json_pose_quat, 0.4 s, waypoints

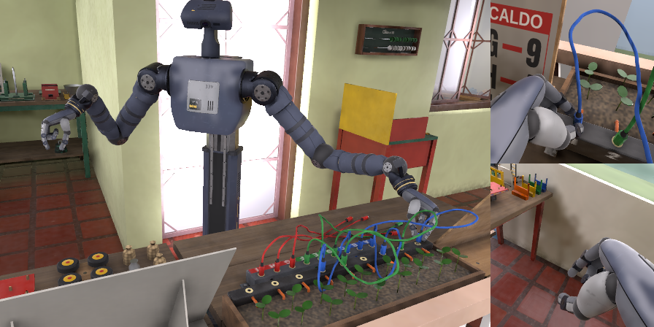R 419 -413 214, 36 16 -92, 74 -65 17, 15, tips 15 25 124, 15 68 126, 6 43 74, -10 40 66, -21 39 59. L 381 764 95, 64 -11 -76, -20 -98 -3, 0, tips 15 -36 124, 15 -58 127, 7 -45 63, -11 -43 56, -22 -42 51. Base. Camera 1451 557 611, -91 -26 -32, -29 96 4
{"right": {"position": [0.419, -0.413, 0.214], "rotation": [0.003, 0.886, 0.419, 0.201], "gripper": 0.015, "thumb": [0.015, 0.025, 0.124], "index": [0.015, 0.068, 0.126], "middle": [0.006, 0.043, 0.074], "ring": [-0.010, 0.040, 0.066], "little": [-0.021, 0.039, 0.059]}, "left": {"position": [0.381, 0.764, 0.095], "rotation": [0.022, 0.934, -0.097, 0.343], "gripper": 0.000, "thumb": [0.015, -0.036, 0.124], "index": [0.015, -0.058, 0.127], "middle": [0.007, -0.045, 0.063], "ring": [-0.011, -0.043, 0.056], "little": [-0.022, -0.042, 0.051]}, "base": [0.000, 0.000, 0.000]}

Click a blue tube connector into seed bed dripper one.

{"right": {"ring": [-0.010, 0.041, 0.065]}, "left": {"position": [0.380, 0.762, 0.093], "rotation": [0.024, 0.935, -0.097, 0.341], "thumb": [0.018, -0.055, 0.117], "index": [0.019, -0.037, 0.119], "ring": [-0.010, -0.043, 0.056], "little": [-0.022, -0.042, 0.052]}}
